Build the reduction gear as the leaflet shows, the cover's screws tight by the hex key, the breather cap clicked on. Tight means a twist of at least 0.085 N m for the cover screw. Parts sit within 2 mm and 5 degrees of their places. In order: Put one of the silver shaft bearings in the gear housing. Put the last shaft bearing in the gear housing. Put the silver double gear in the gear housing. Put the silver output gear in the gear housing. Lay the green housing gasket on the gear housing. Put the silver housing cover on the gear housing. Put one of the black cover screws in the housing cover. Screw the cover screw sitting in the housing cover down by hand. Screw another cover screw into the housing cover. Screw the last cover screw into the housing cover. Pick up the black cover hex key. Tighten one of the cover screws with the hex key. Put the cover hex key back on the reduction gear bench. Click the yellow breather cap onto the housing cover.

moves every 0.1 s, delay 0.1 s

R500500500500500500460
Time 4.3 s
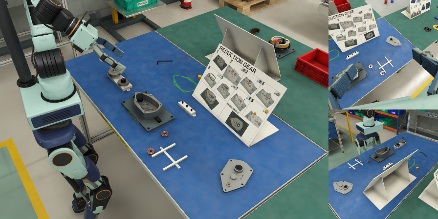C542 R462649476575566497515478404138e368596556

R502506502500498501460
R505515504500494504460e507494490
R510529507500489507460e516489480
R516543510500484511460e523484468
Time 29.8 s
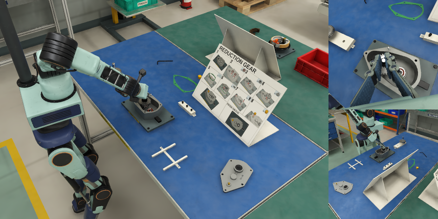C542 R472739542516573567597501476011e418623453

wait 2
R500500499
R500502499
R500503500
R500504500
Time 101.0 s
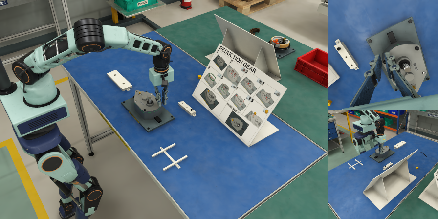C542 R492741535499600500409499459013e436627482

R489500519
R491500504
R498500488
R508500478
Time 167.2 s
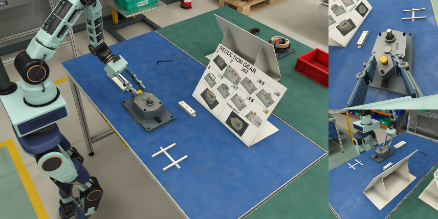C542 R464739554569556455445500417040e418617553

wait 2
R500495500
R499488501501500499540
R495478503501500499540
R490469506500500500540
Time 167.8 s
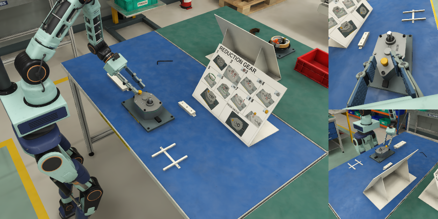C542 R463733554570556455445501416048e415613551

R483464511500501500540
R479463514500501500540
R482471512
R487480508
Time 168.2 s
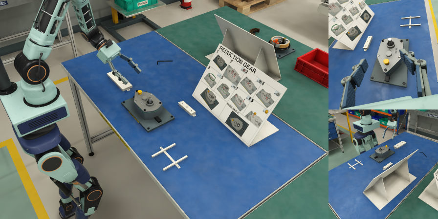C542 R454717560569557455445502417100e404603546

R494491504
hold
R500501500
hold
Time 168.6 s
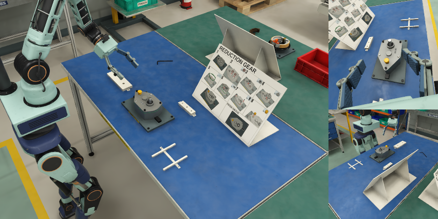C542 R453716561569556455444501417100e402602545

hold
hold
hold
hold
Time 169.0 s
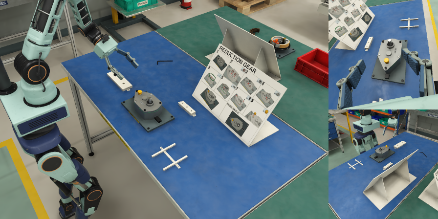C542 R453716561569556455444501417100e403602546

hold
hold
hold
hold
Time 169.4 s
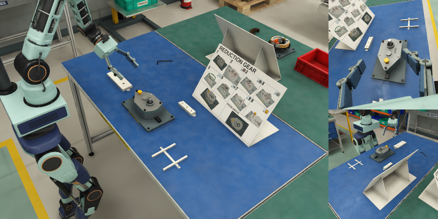C542 R453716561569556455444501417100e403602546

done
